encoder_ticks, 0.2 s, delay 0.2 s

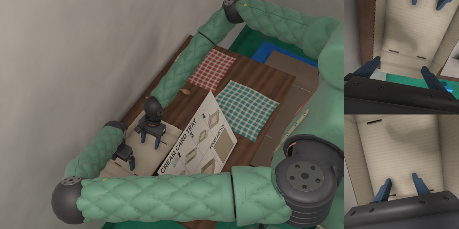R joints 71 29 -116 91 75 -43 -22, 694 -45 17, 0 26 -97, 100 0 0, 56. L joints 81 29 -122 93 78 -54 -23, 733 117 79, 0 0 -100, -100 5 0, 110. Torso joints 934. Base. Camera 136 738 1534, 29 -51 -81, -87 -49 -1
2854,2382,732,3087,2902,1564,1799,56,2973,2383,657,3106,2934,1435,1784,110,934,0,0,2048

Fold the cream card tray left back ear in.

2849,2380,731,3081,2902,1568,1797,56,2970,2393,658,3044,2976,1447,1701,110,934,0,0,2048
